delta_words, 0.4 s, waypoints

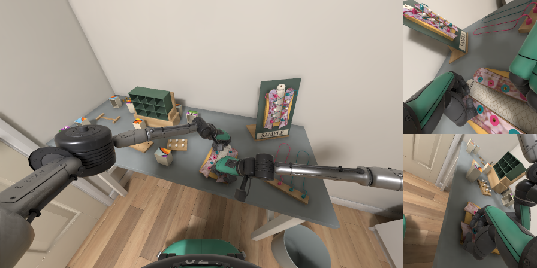R 86 530 260, -1 100 5, -80 -4 60, 6, tips 17 32 106, 18 63 108, 7 43 75, -10 40 66, -21 39 59. L 99 536 419, 1 100 5, -87 3 -50, 5, tips 18 -32 101, 18 -61 108, 6 -43 74, -10 -40 66, -21 -39 59. Base. Head 0 41. Camera 538, 0 72 70, 100 0 0

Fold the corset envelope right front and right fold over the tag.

R left 6 down 3 away 5 tipaway 1 tipleft 2 open 20t499484500i498516500m500500500r500500500l500500500 L left 1 down 23 tipright 1 open 2t503501503i500501500m500500500r500500500l499500500 B500500500
